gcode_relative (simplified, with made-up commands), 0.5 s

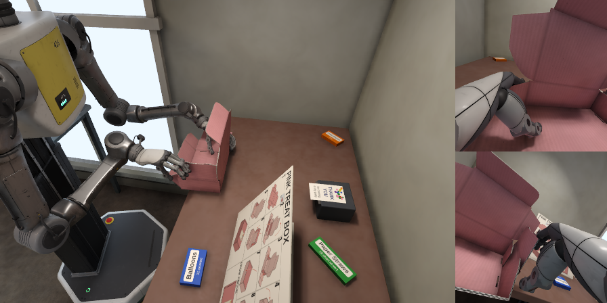R 422 -91 885, 55 -19 -81, 72 -37 58, 75, tips 11 6 134, 25 98 135, 7 97 135, -11 98 131. L 585 121 807, 8 -78 -62, -98 5 -18, 70, tips 12 -13 134, 24 -101 135, 7 -99 135, -12 -95 131. Base. Camera 553 -761 1551, 5 76 -65, 100 -8 -1

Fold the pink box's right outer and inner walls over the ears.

T1 G91 G1 X-36.1 Y18.3 Z-25.4 A-1.4 B-7.2 C-4.9 S76.6
T1 M100 (thumb) 0.0 -1.0 0.0
T2 G91 G1 X-0.3 Y0.6 Z0.1 A0.0 B0.0 C0.0 S79.9
